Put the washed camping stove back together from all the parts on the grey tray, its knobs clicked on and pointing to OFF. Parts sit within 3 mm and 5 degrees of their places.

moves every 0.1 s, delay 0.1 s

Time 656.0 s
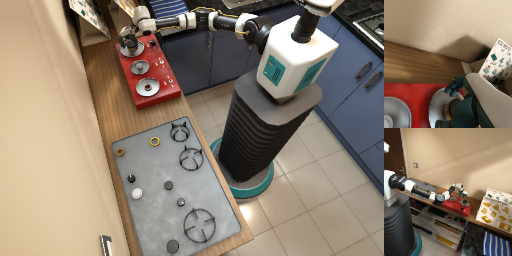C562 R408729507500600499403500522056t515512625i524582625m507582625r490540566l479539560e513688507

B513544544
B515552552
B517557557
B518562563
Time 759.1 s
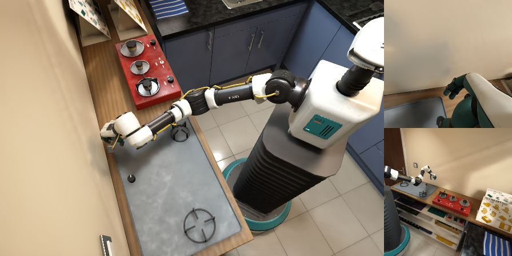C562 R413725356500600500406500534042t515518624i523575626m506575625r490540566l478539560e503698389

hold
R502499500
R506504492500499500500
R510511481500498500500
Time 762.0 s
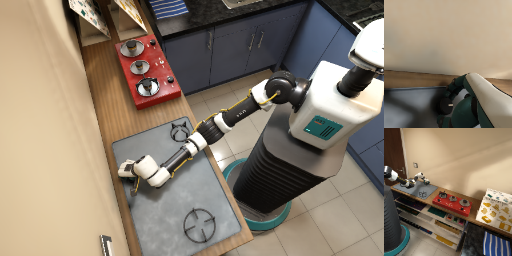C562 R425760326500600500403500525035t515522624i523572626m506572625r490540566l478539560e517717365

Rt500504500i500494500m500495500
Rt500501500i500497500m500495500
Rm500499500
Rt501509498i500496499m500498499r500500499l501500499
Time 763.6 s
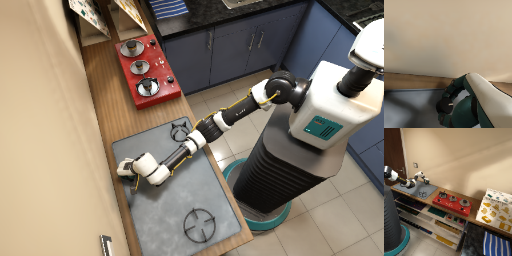C562 R425754327500600500402500521025t515526624i524566625m506566625r490541558l479540553e516717367

R504483505500482499500
R504486504500481499500r500502499l500501499
R504486503499481500500
R504486503499481500500
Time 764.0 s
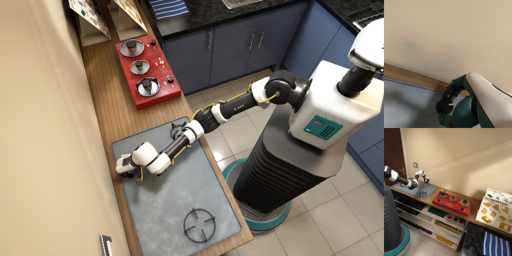C562 R426748328500600501400500495025t515526624i524566625m506566625r490542556l478542551e514715378

R504486503500481500500
R503486503500481500500
R503487503499482500500
R503487503499482500500
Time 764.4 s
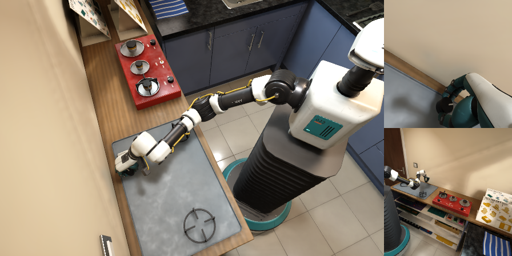C562 R427743329500600500406500467025t515526624i524566625m506566625r490543556l478542551e511710389

R504487503500481500500
R504486503500481500500t503517495
R504486503500481500500
R504487503499482500500
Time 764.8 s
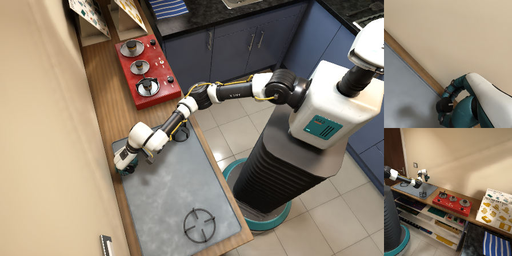C562 R428738331500600500418500443025t515526624i524566625m506566625r490543556l478542551e507701399

R503487503499482500500
R503487503500481500500
R503487503500481500500
R504487504500481499500
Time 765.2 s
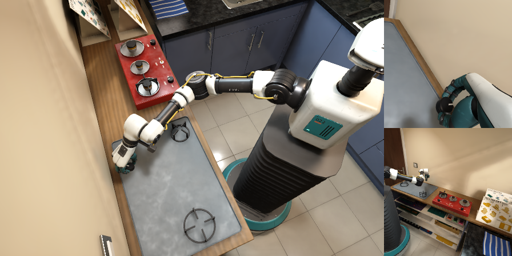C562 R429734332500600500437500422025t516526624i524566625m506566625r490543556l478542551e504691405

R504487503500481499500
R504487503500482500500
R504488503500482500500
R504488504500481500500
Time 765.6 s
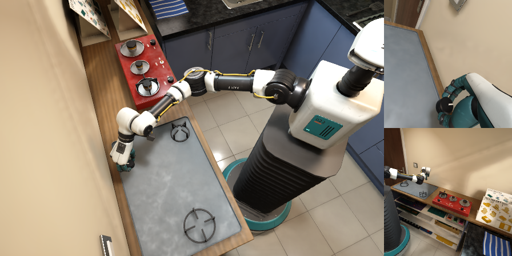C562 R430729333500600500460500408025t516526624i524566625m506566625r490543556l478542551e502685406

R504488503500482500500
R504489503500484500500
R504491502500487500500
R503493501500490500500
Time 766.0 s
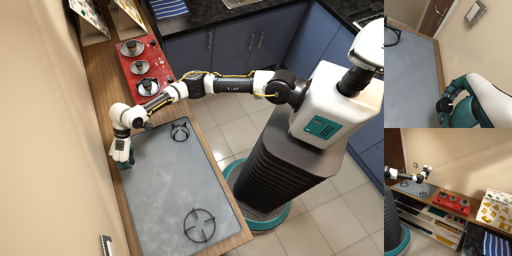C562 R431725335500600500484500401025t516526624i524566625m506566625r490543556l478542551e500685402

R503495501500494500500
hold
hold
hold
B499499499
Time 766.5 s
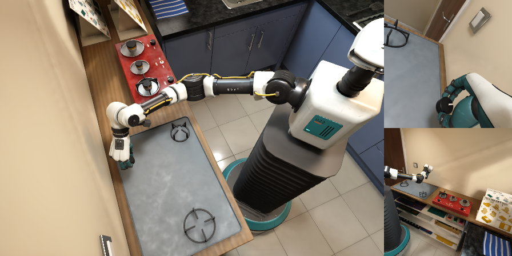C562 R431724335500600500491500400025t516526624i524566625m506566625r490543556l478542551e500685399

B497497495
B493493490
B488489484
B484486478
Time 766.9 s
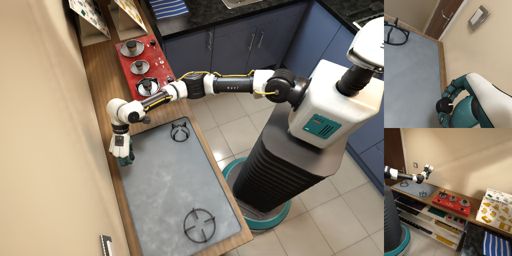C562 R430724340500600500489500401025t516526624i524566625m506566625r490543556l478542551e500685402

B480483473
B477480469
B474477465
B472476462
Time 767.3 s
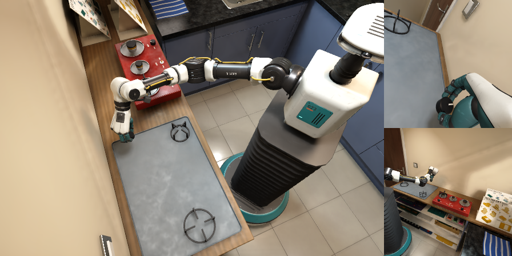C562 R427724369500600500481500402025t516526624i524566625m506566625r490543556l478542551e502685422

B471475460
B469473457
B468473456
B467473456
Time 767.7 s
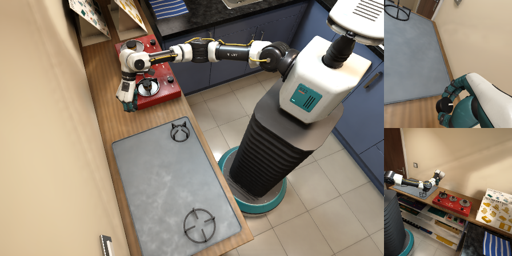C562 R427724408500600500469500405025t516526624i524566625m506566625r490543556l478542551e507685451

B469473458
B470474459
B471475460
B472476462
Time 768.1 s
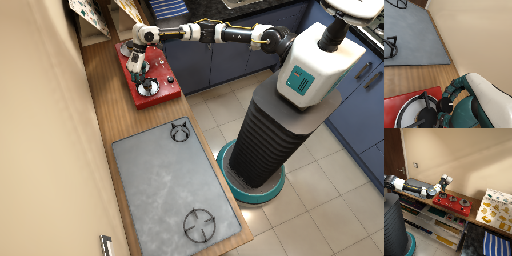C562 R433724449500600500457500410025t516526624i524566625m506566625r490543556l478542551e518685482

B476479466
B479481470
B481484475
B485487480
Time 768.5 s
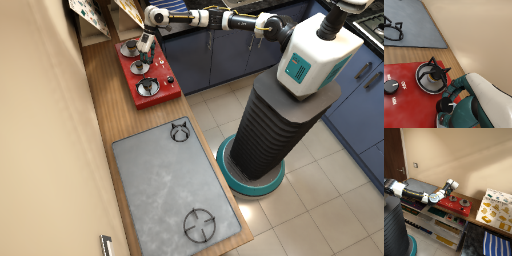C562 R440724481500600500448500414025t516526624i524566625m506566625r490543556l478542551e529685506

B489490485
B494494491
hold
Rt503517496i498489497
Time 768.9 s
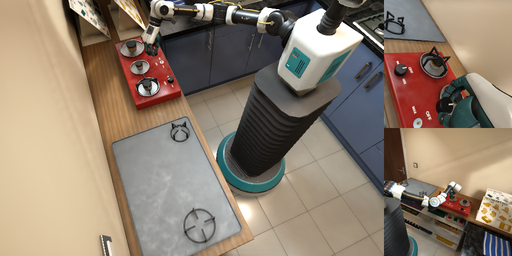C562 R445724493500600500445500417025t516526624i524566625m506566625r490543556l478542551e535685516

hold
hold
hold
hold
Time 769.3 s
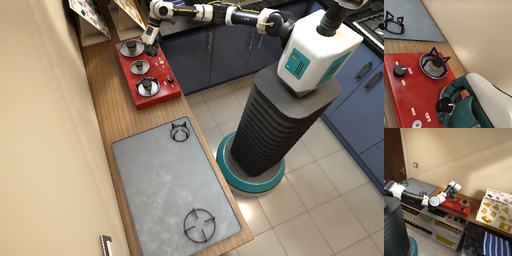C562 R444724491500600500445500416025t516526624i524566625m506566625r490543556l478542551e534685516

hold
hold
hold
R504501500500496500500t501517495
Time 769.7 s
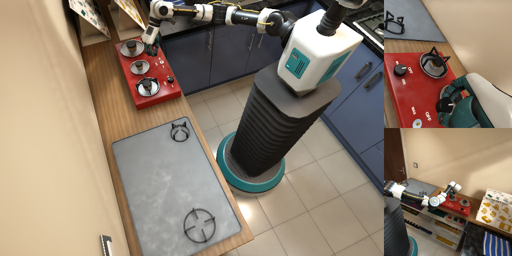C562 R444724492500600500445500416025t516526624i524566625m506566625r490543556l478542551e534685516

R507504502500492500500
R509507505500488500500
R511509506500485500500
R512511506500484500500
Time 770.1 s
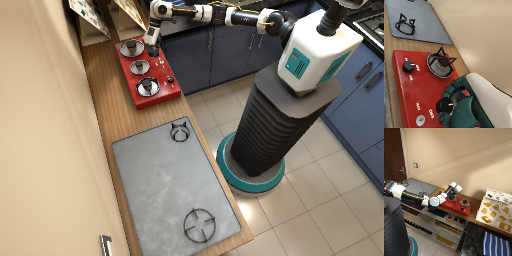C562 R446727494500600500457500410025t516526624i524566625m506566625r490543556l478542551e534686515

R512512507500484500500
R512513506500484500500
R511513504500486500500
R508513502500491500500
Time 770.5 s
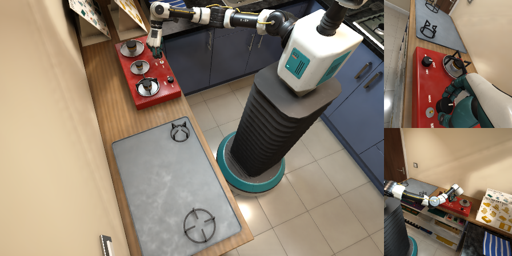C562 R450733497500600499479499402025t516526624i524566625m506566625r490543556l478542551e532687512

R506511502500495500500
R504507501
R503501499501499500500
hold
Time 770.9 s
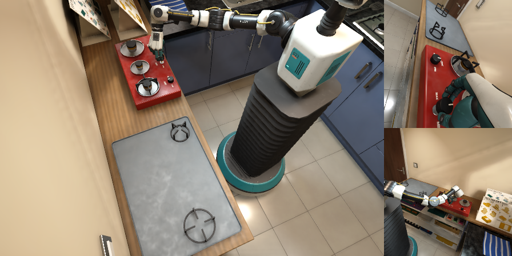C562 R452737497500600499486499401025t516526624i524566625m506566625r490543556l478542551e531689510

R502497499
hold
hold
R502503500500501500500
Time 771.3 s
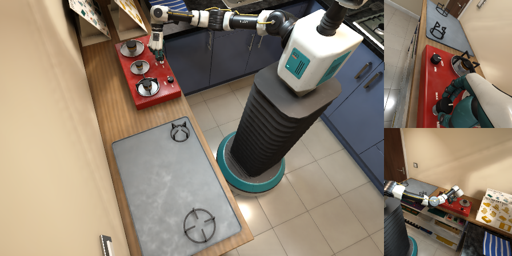C562 R452737497500600500486500401025t516526624i524566625m506566625r490543556l478542551e530689509

R501507500500502500500
R501507499500502500500
R502504499
R503503499
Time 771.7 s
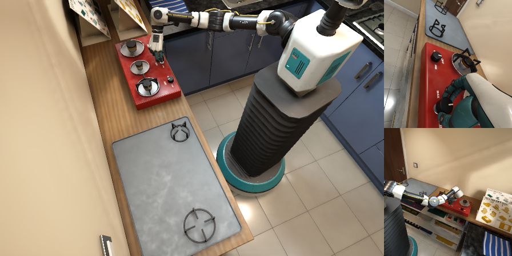C562 R451740498501600500484500401025t516526624i524566625m506566625r490543556l478542551e530690509

R502503499
R502503499
R502503499
R502503499
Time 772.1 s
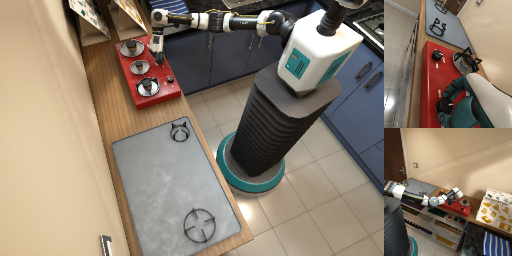C562 R452742498501600500484500401025t516526624i524566625m506566625r490543556l478542551e530691508

R502502499
R502500499
Rt500517496
hold
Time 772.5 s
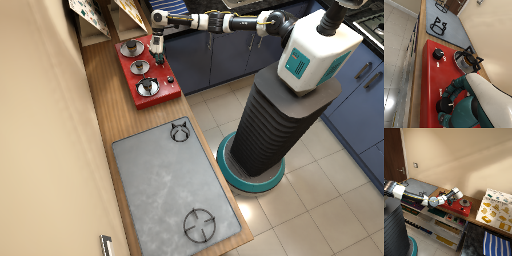C562 R451744498501600500484500401025t516526624i524566625m506566625r490543556l478542551e530692507

hold
Rt501509498i499495499m500496499
Rt501500500i500501500m500499500
Rt501498500i500502500m500502500
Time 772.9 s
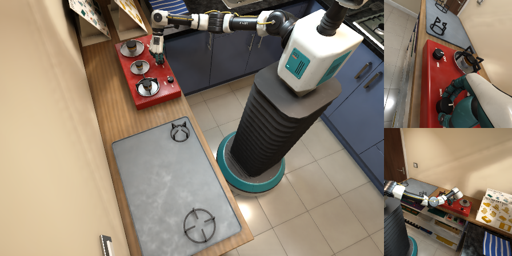C562 R452744497501600500484500401026t515525624i524566625m506566625r490543556l478542551e530692507

Rt500496500i500504500m500504500
Rt500495500i500507500m500507500r500499502l500499501
Rr500496504l501497503
Rt500499500i500503500r500499505l500498504
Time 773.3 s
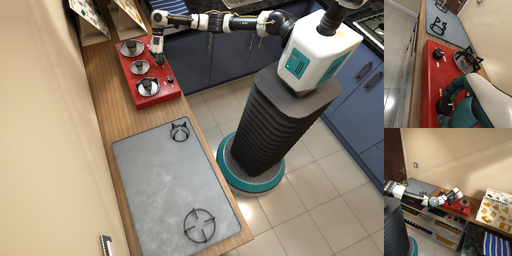C562 R451744498501600500484500401037t515520624i524572626m506572625r490542557l478541551e530692507

R503498499r500499503l501499506
Rr500501505
Rl501499504
Rl500500502
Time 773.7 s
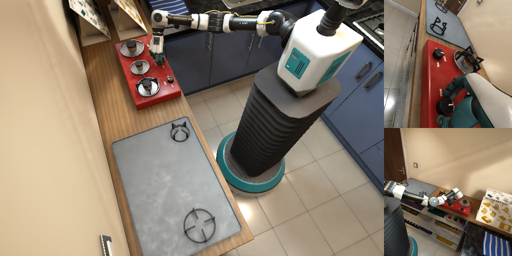C562 R452744498501600500484500401039t516520624i524574626m506574625r490541563l479540557e530692507

Rr500500502l500500502
Rl500500501
R502495499r500499501
R502490499r500499501
R503486500
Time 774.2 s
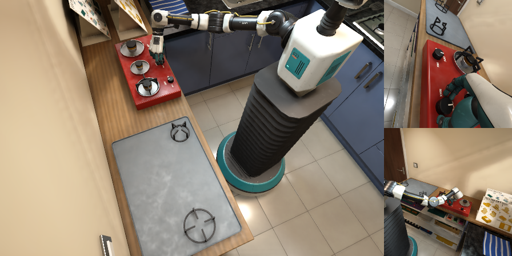C562 R451743498501600500484500401039t516520624i524574626m506574625r490541565l478539560e530692508

R503485500
R503488499
hold
hold
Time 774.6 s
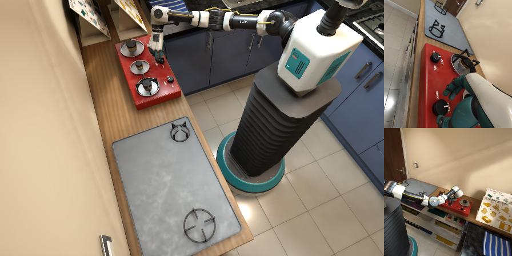C562 R452738498500600500484500401039t516520624i524574626m506574625r490540566l478539560e531690509

hold
Rt499512500i500488500m500488500
Ri500487500
Rt500512500i499486500m500488500
Rt500504500i499493500
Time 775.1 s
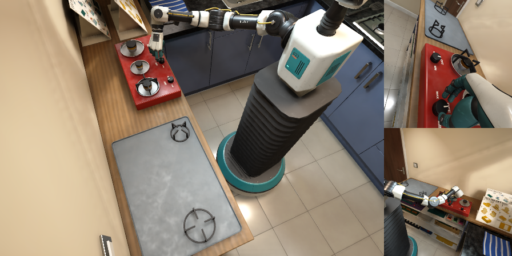C562 R452738498501600500484500401022t515528625i524565626m506565626r490540566l478539560e531690510

Rt500504500m500495500
Rt500500499i500498499m500499499
Rt501513496i499493497m500494497r500500499l500500499
Rt500502500i501500500m500499500r499500500l501500500
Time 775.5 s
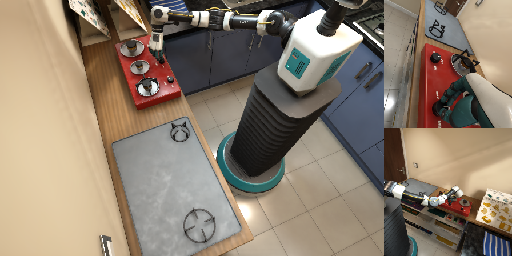C562 R452738498501600500484500401009t515534624i523558626m506558625r490540566l478539560e531690510

R502499500t501512496i499495498m499494498r500500499l501500499
R502501500t503523489i498489495m499489494r500500497l501500497
R503504499t500496502i500503501m500502501r500500501l500500501
R503507499l500500501
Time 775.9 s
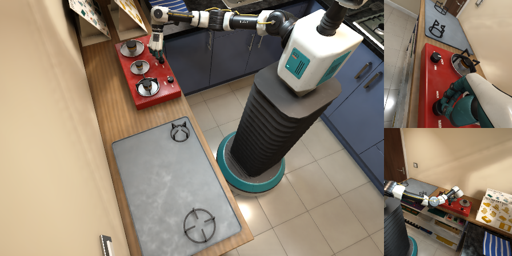C562 R452739498501600500484500401000t516545621i523553624m506552622r490540564l479539558e531690509

R502508499r500500502
R502512499t500493502i501505502
R502516499t500493502i501505502m500503502
R502519499t499491502i502506502
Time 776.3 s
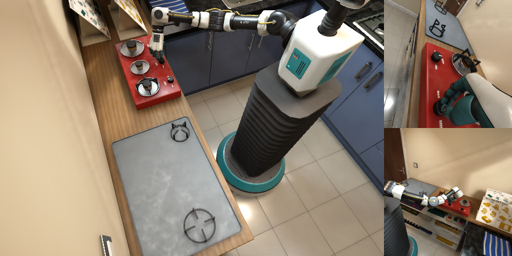C562 R452740498500600500484500401000t515542623i523554624m506556624r490540566l479539559e530690508

R502520499500500499500t499490503
Rt499489503i502507503m501504502
Rt499488503i502508503
Rt499487503i502509503
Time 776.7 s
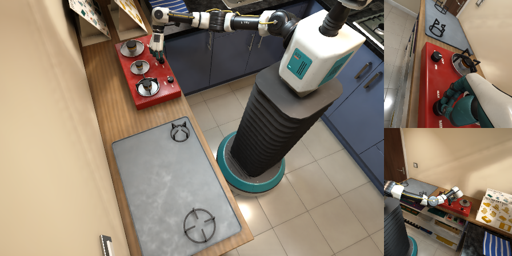C562 R452740498499600500484499401000t516541623i523554624m506556624r490540566l479539559e530690508

Rt499486503i502510503m500505502
R502515500t499486504i502511503
R502504500t499485504i503512503
R503493492500501499500t499484504i503513503m500506503
R506482477500503500500t499485503
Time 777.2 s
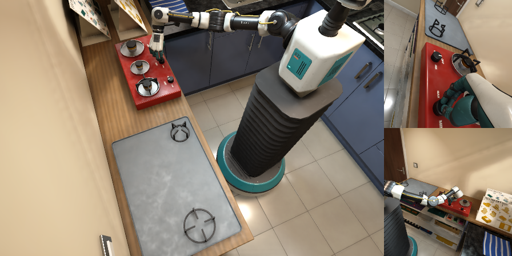C562 R452740498500600500484499401003t515539624i523556625m506557625r490540566l479539559e530690508

R510477461499505501500t500495500i500506500m500507500
R514482450498506501500t501502499i498499499m500503499
R515490446497506500500t501505498m500501498
R513494446497507500500i499497499
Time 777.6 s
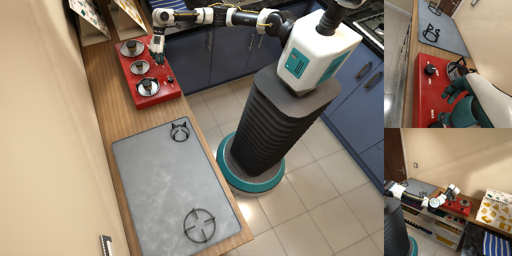C562 R455734484499600499478498403024t515526626i525567626m506565626r490540566l479539559e537688517

R511496447498507501500t500502499
R511497447498507501500
R512497447497507501500
R512498447497507501500
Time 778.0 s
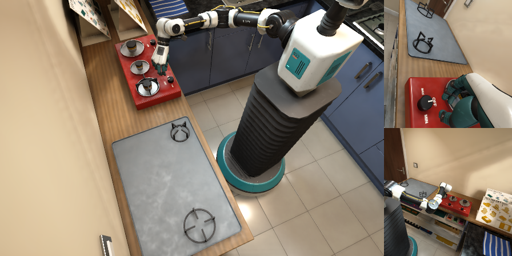C562 R460732462499600496468496405018t515530624i524564626m506564625r490540566l479539559e539692517

R512500447498506501500
R512502447498506501500
R512503447498507501500
R512503447498507501500
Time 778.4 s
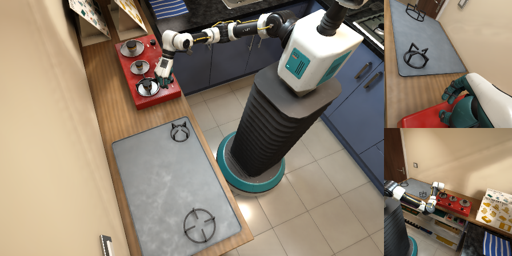C562 R465733440497600492459492409018t515530624i524564625m506564625r490540566l479539559e540709504

R512504447498507501500
R512505448498506501500
R512506448499506502500
R512507448499507502500
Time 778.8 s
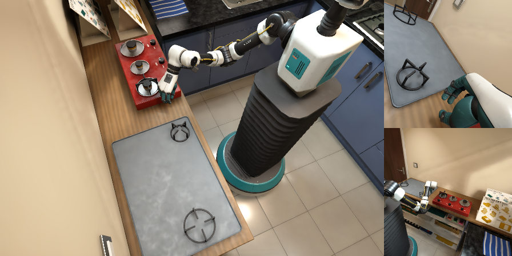C562 R469735417495599490451488414018t515530624i524564625m506564625r490540566l479539559e544726478

R512507451499507501500
R511507456499505501500
R508508467499504502500
R505510480
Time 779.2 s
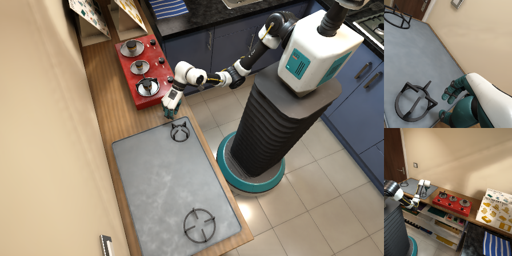C562 R474738397493599488443486419018t515530624i524564625m506564625r490540566l479539559e553732450

R503508491
R502503497500501500500
hold
hold
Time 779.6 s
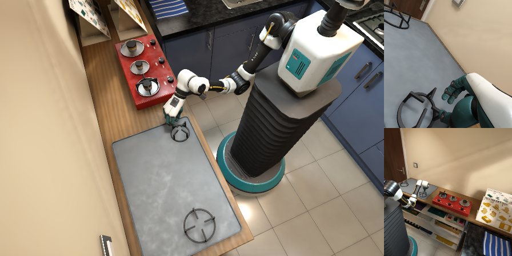C562 R475742391491599488441485420018t515530624i524564625m506564625r490540566l479539559e557733444

R502505500
R503512500
R502515501
R502513500
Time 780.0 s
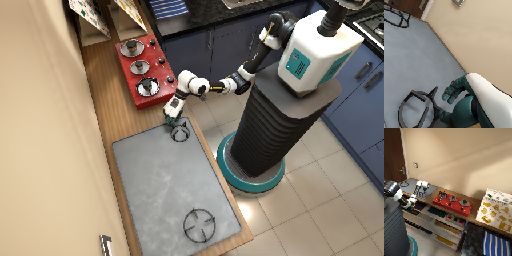C562 R475744392491599488441485421018t515530624i524564625m506564625r490540566l479539559e558734444

R501509500
R501506500
hold
hold
